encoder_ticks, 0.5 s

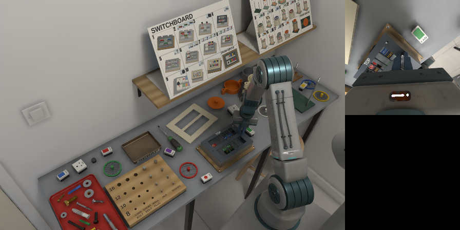R joints 31 39 -11 116 18 27 -4, 405 -290 72, 1 1 -100, -79 -62 -1, 8. Torso joints 552. Base. Camera 13 599 1182, 47 -49 -74, -72 -70 0
2402,2493,1917,3368,2253,2352,1999,8,552,0,0,2048

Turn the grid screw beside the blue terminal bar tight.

2262,2525,1745,3367,2465,2399,2520,0,552,0,0,2048
